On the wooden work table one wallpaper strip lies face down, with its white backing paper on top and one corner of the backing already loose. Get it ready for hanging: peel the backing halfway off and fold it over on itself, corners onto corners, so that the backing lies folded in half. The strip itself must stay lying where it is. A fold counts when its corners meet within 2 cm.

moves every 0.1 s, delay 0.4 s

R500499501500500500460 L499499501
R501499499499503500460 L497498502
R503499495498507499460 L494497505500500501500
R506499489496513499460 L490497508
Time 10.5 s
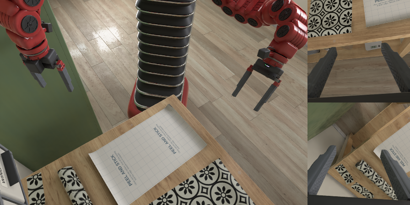C555 R424629359500600500598500481080e450555401 L577649357455574450444520580080e600614438

R508498484494518498469 L487496510501501502500
R510498481492521498500 L484497512501501503500
R511497479492523498500 L482497513501501503500
R513498479492524497500 L482497513501501504500
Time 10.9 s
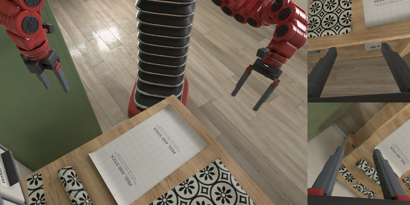C555 R425629357501600499597499474037e450555401 L576648358455574450444520580080e599615439

R514498480492524496500e507505499 L482497513
R515498480492524496500e508509501 L483496513501501503500e496504503
R517498480492523495500 L482496513501501503500e496502507
R519498482492523494500 L483495513501500504500e499498509
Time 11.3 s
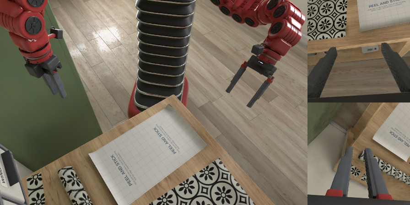C555 R429629351501600490587494452021e452553400 L570648362452573451444517581080e597616441

R521498484492523493500e511500502 L483496513501500504500e500498510
R523498487493523492500e513508505 L482497513501501504500e500499507
R525498488493523491500e514508506 L481497513501501503500e496502507
R528499491494522490500 L482497513501501503500
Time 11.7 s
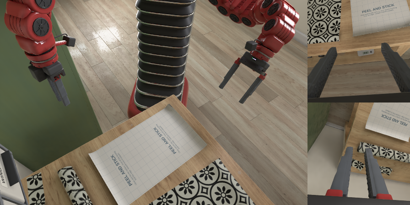C555 R434628344503598481571485431021e455555401 L565647366450572452444515581080e596617444

R532500494495522489500 L482496513501501503500
R531501499497519490500e516504508 L485496511e495503502
R525501501498514492500e513508507 L489497509e495503503
R515500501498511494500e506518507 L492497507500500502500e496503502
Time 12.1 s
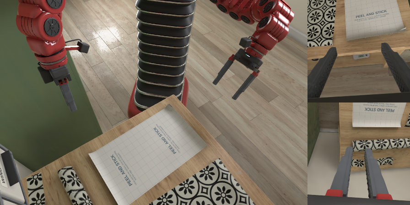C555 R441628340505596474552475419021e458556402 L560646369447571453444512582080e596617446

R512499501499509495500e499530508 L493498505e497502501
R513500502499507495500e493538509 L493498505
R516501504500506495500e488538510 L492498505501501501500
R523503506500507494500e484538511 L491497506501501502500
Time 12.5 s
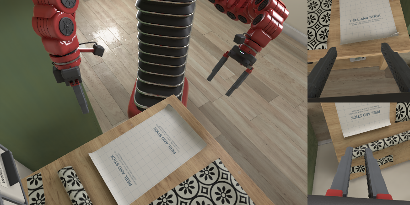C555 R451629339510594469531467411021e464558405 L555646372445570454444510582080e594619449

R534506511501511490500e480538514 L488497509
R546511518504514487500e480537516 L485497511500500503500e500499508
R554515525506516484500e482534516 L483496513501500503500e501497510
R559517531509516483500e483531514 L483496513501501503500e500498509
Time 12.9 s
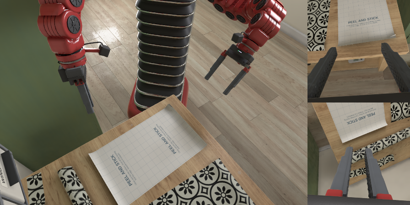C555 R454629339512594467522465409021e463567408 L553645373444569455444509582080e593619449

R561519537511516483500e485531511 L483496513501501503500e496501507
R560520542513515484500e487532508 L482497513501501503500e494503506
R559522547515515485500e493531507 L482497512501501503500
R555520551516514486500e497525509 L482496512501501503500
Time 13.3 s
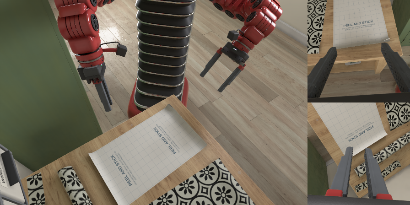C555 R471632344520593468500468405021e456580414 L548645377442568456444506583080e593618452

R551520556518513488500 L483496513501501503500
R545519557518512490500 L483496513501500503500
R539517555517510492500 L484496512501500503500
R532515549516508493500 L486497510501500503500
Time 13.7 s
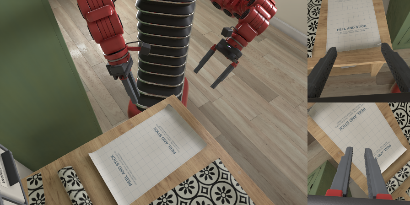C555 R488638356528593476482480404021e453588417 L543644380440567457445504583080e591619454

R526511539513506495500e502510506 L489497508500501503500
R518508528510505496500e502506505 L492498506500501502500e498502503
R510504517 Le499501501
hold
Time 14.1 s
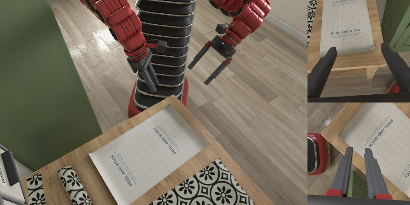C555 R504646375536593490467503406021e453596422 L537643384437565458445501583080e588621457

R501499504
hold
hold
hold
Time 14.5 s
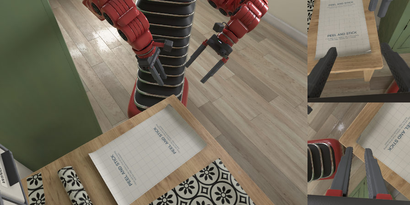C555 R508648382539592496463512408021e454597423 L536643385436564458445500584080e588621458

hold
L499498502
R499498502 L499497503
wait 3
L500499501
hold
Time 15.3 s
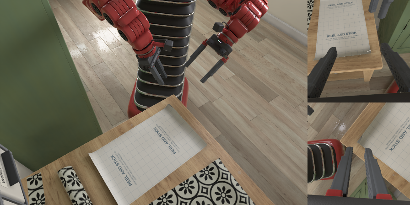C555 R508648382539592497463512408021e454597423 L535643386436564458445500584080e587621458

hold
R500502501e501504499 L500502501e500503499
R500508501e501510499 L500508501e500509499
R499517501e500518500 L499517501e500517499
R499525501e500525500 L499525501e499524500
R499531501e500529501 L499530501e499528501
R500530501e501529500 L500530501e499529500
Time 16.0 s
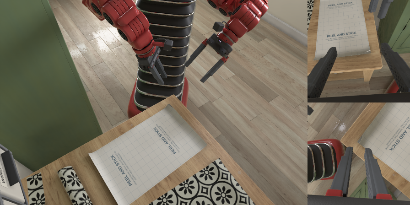C555 R509648382539592497463512408021e454598423 L536643386436564458445500584080e587622458

R500528501e500528500 L500528501e500528500
R500526501e500527500 L500526501e500527499
R499525501e500527500 L499526502e500527499
R499525501e500527499 L499526502e500527499
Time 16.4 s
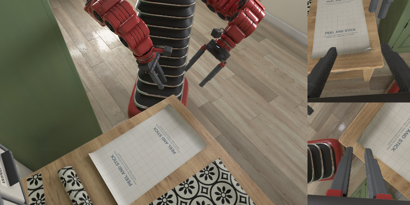C555 R508657382539592497463512408021e454607424 L535651386436564458445500584080e587630458

R499526501e500527500 L499526501e500528499
R500526501e500528499 L500526501e500528499
R500526501e500528500 L500526501e500528499
R500526501e500527500 L500526501e500527499
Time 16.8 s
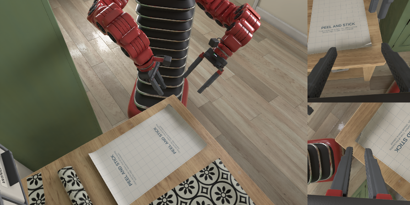C555 R508666382539592497463512408021e454616424 L535660386436564458445500584080e587639459

R499523501e500525499 L500523501e501526498
R500517501e500520498 L500517501e502522496
hold
R500503501
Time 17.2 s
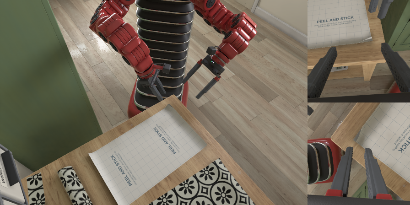C555 R508674382539592497463512408021e454624423 L535669386436564458445500584080e587648459

hold
hold
R504503501
R509507500
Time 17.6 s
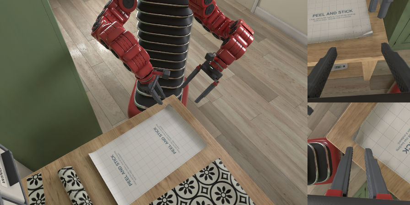C555 R508680382539592497463512408021e454629423 L535675386436564458445500584080e588653458

R516511500
R519515500
R516519500 L499499501
R511523500
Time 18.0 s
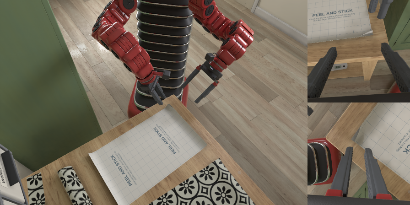C555 R510681382539592497463512408021e455630423 L536675386436564458445500584080e588653458

R506521500
R503516500
R501512501
R500509501
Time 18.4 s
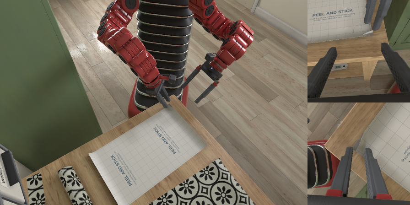C555 R515687382539592497463513408021e460634423 L535675386436564458445500584080e587653458

R499506501
hold
hold
R497502496500501500490
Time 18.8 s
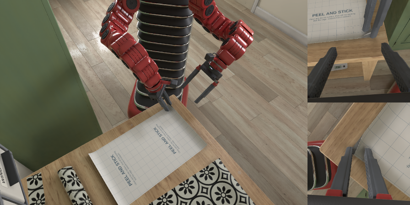C555 R516692382539592497463512408021e461637424 L535675386436564458445500584080e587653458

R495503492500501500490
R495503493500500500490
R496502496501500500494
R497502499500500500495
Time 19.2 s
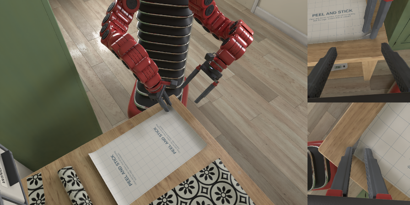C555 R516692382539592496463512408020e461637424 L535675386436564458445500584080e587653458

R499502500
hold
hold
hold
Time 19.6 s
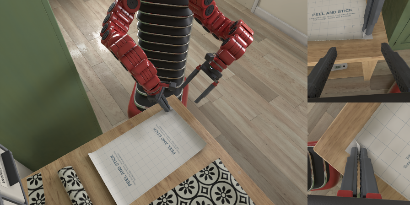C555 R515692379540592496463512408003e461637423 L535675386436564458445500584080e587653458

hold
hold
R499502501
R499502501501500501495
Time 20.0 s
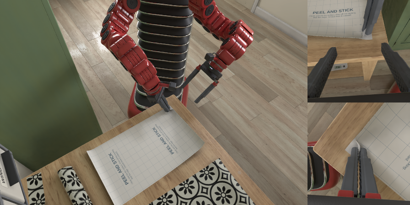C555 R515692379540592496463512408002e461637423 L535675386436564458445500584080e587653458

hold
R499502501502500500500 L496502497
R499502501503500500500 L489506491500501500500
R499501500506500499500 L480512483500503500500
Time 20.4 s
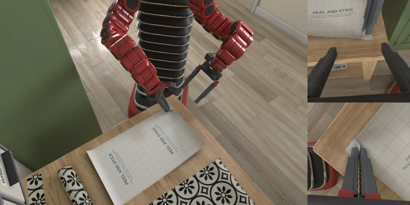C555 R515692379540592496463512408002e461637423 L535675386436564458445500584080e587654458

R499501500509500499500 L471517475500504500500
R498501500511500499500 L468522471500504499500
R499501501511499500500 L467527471499504499500
R499501502510499500500 L475529478499503499500
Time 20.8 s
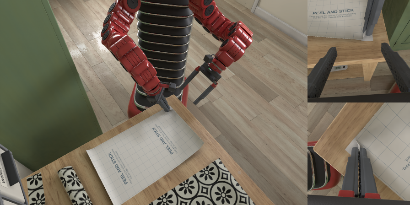C555 R515692379540592498463514408001e462636423 L534676384435564459446500584080e587654457

R500501503508499500500 L485529488
R500501503506500500500 L494524495
L499519500
R500501502502500500500 L500515501
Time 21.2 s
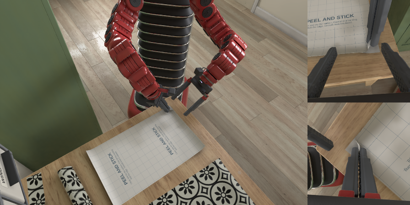C555 R515692379541591509464525410001e465635418 L524684375433564462451499587080e582656447

L500514501
R499499500 L499512500
R498495495
R497492485500498500500
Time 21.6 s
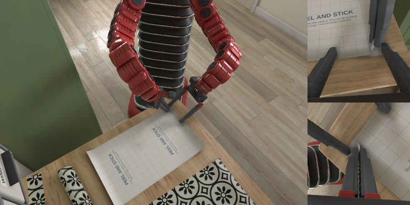C555 R515692379542590514464530412001e468633415 L521691373433564463452500588080e579659445

R494491475498496501500
R493493467497494501500
R493495464495491502500
R492496467495491502500
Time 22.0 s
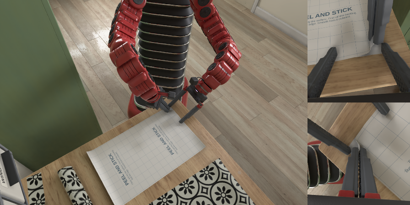C555 R514691378541590515465531412001e470631413 L521692373432563462452501588080e579660446

R493497474495492502500
R495498483496494502500
R496498490
hold
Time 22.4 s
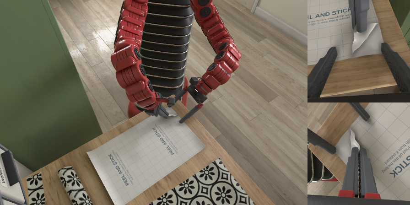C555 R512689367540590515472528408001e478622405 L521692373432563462452501587080e579661446

hold
hold
hold
hold
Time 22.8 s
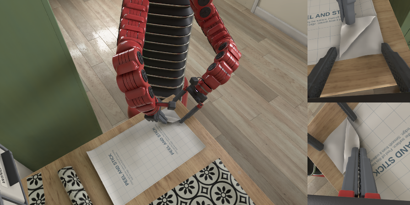C555 R511689363538592514476524406001e480619401 L521692373432563462452501587080e579661446

hold
R499500499
hold
hold
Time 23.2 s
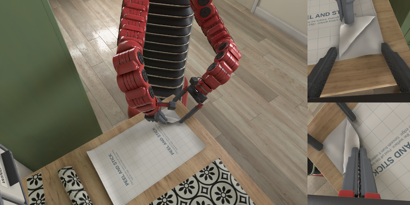C555 R511689363537592514476524406001e480619401 L521692373432563462452501587080e579661446

hold
hold
hold
hold
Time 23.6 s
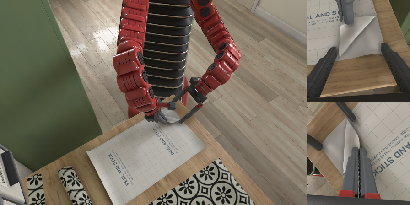C555 R511689362537592514476524406001e480618401 L521692373432563462452501587080e579661446

R502504502499503499500e501505508
R503507504497506499500e501510516 Le501499498
R505509506496508499500
R506509505495508499500 L500509500
R504508504495508499500 L501503500
R503505502495508498500 L502495500
R502503502496506498500 L504486496502499497500
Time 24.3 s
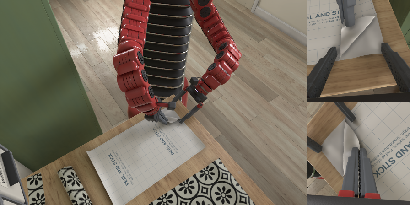C555 R512690363539592511473523407001e480620402 L521692373432563462452501587080e579660446

L507479489503497496500
L510479479503496495500
L511486473504495493500
R500503502 L510498474504495494500
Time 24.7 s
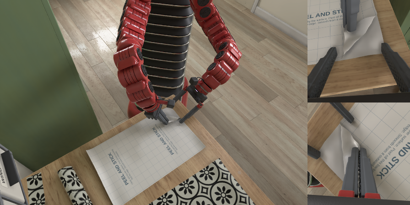C555 R513692364540591503465518408001e478625410 L522692373433564462451500587080e579660446

L510507479503496495500
L507514490
L506515497
L503514500500499499500
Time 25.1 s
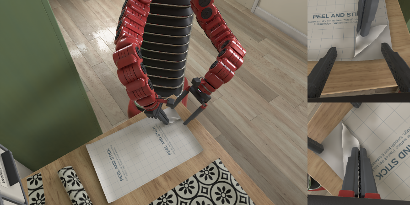C555 R513692364541591500463517409001e476626412 L525686366438569462448500585080e580655439

L501513501
L500512501
R500502501 L500511501
R498499497 L500511501
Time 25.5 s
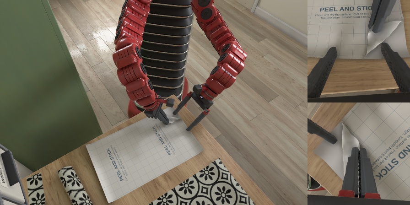C555 R513692364541591500463517409001e476626413 L527690362441572462445499584080e580654435

R495495492e509488489
R492493484
R489492478
R486492474 L500511502
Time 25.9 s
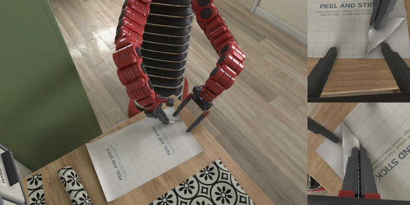C555 R513692364541591500463517409001e477626412 L527692362441571461445501584080e579655436

R483494473
R484494475
R487496482
R492497489
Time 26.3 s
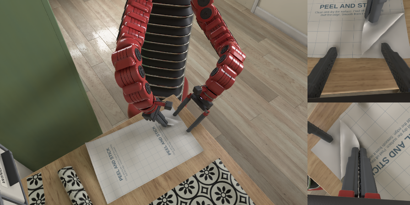C555 R511690359542591501463518409001e479622408 L527692362441570460445501583080e579656436

R495498494
hold
hold
hold
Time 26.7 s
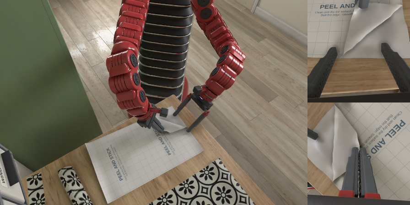C555 R507689352542591501463518409001e478616400 L527692362441570460445501583080e579656436

hold
hold
hold
hold
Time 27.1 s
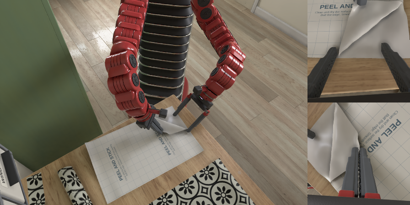C555 R507689351541591501463518409001e477615399 L527692362441570460445501583080e579656436

hold
R501500500 L501512504502497498500e501500505
R503500501 L502512508502493498500
R505500502499501499500 L503512511503490498500
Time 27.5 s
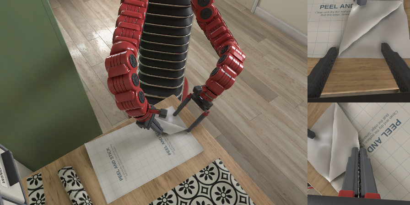C555 R507689351541591501463517409001e477615399 L527692362441570460445501583080e579656436

R506499503 L503512513503489498500
R507499503499502499500 L504512514503489497500
R508499503499501499500 L504512515503489497500
R508502504499501499500 L503512512
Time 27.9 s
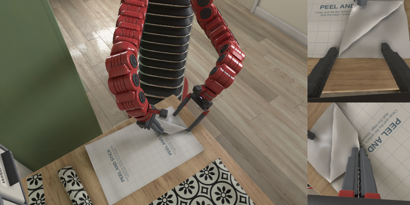C555 R507689351541591501463518409001e477615399 L527692363442570458442501581080e580656438

R508506504499501498500
R508509505
R507510505500502498500 L502510505
R506508504 L502503506
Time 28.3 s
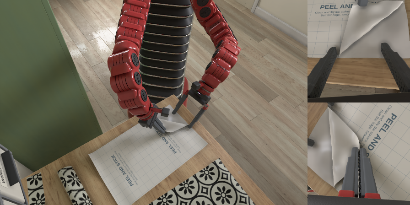C555 R510689352543590499462517409001e479616401 L528692366448570450431501573080e580656446

R504506502499502499500 L504494506
R503503502499501499500 L507486498503502498500
L510479488501504499500
L514480475501506499500
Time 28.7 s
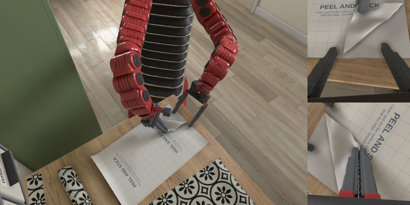C555 R512692354544590498461518410001e480619403 L528692367449570450430501572080e580656446

L516486468500507500500
L515497470500507500500
L513505477500505500500
L509512488500503499500
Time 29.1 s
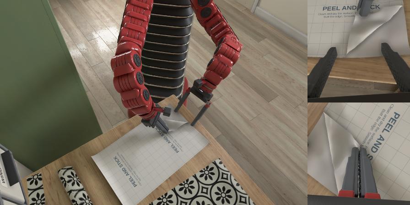C555 R512692354545589496460517410001e480620404 L531688365449572452432500573080e581655444

L506514495
L503516500
L502515501
L500513501
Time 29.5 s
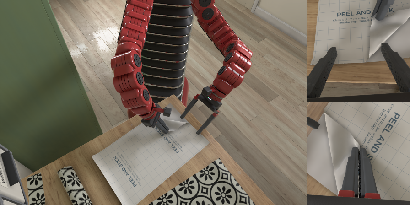C555 R512692354545589496460517410001e480620404 L536688356445572457438500578080e582652432

R500502501 L500511501e500503502
R498499499 L500511501
R494496496
R488493492
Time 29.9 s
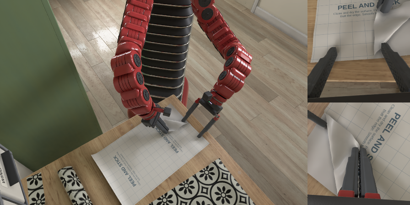C555 R512692354545589496460517410001e480620404 L537692355445572457438500579080e582654433

R483491488
R480492486
R478495485
R480496486
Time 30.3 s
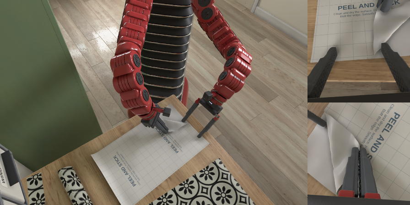C555 R512692353545589497460517410001e480619403 L537692355444571456438500579080e583654433

R484496488
R489497492
R492499495
hold
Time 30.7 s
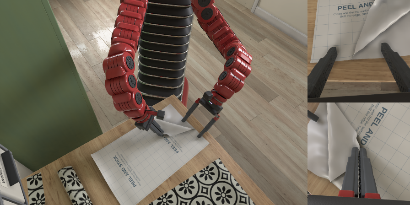C555 R506690349546589497460518410001e475615398 L537692355444570456438500578080e583654433

hold
hold
hold
hold
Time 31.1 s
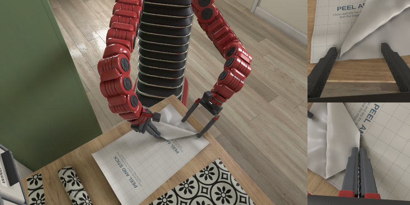C555 R504689347546589497460518410001e473613396 L537692355444570456438500578080e583654433

hold
hold
hold
hold
